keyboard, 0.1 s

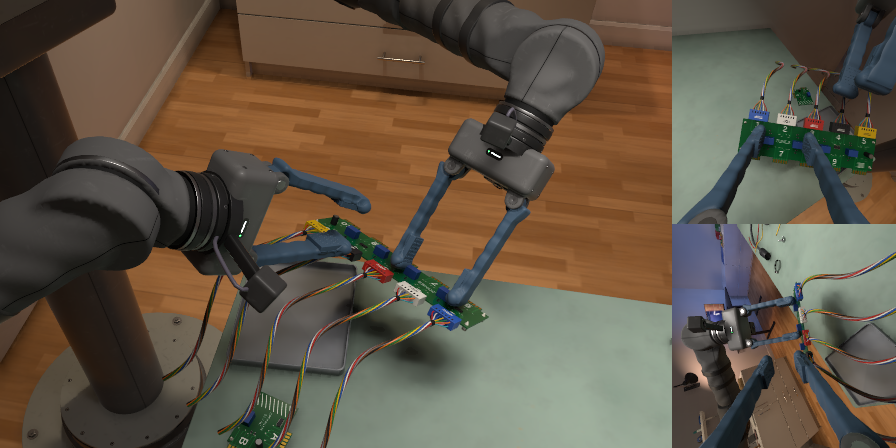R 5 484 457, 70 55 46, -39 83 -40, 32. L 101 559 452, -49 69 -53, -73 0 68, 57. Camera 692, 0 73 68, 100 0 0

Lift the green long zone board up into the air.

R> d1 f3 w1 L> f1 x10
